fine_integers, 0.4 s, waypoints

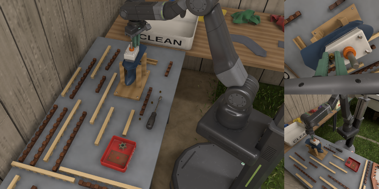R 635 22 262, 0 0 -100, 6 100 0, 13. Base. Camera -104 866 1115, 43 -52 -74, -77 -64 0
63462,2202,26246,-869,-31372,-3,1275,0,0,0

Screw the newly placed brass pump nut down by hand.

63460,2203,26247,-4166,-31094,-7,6,18,53,0
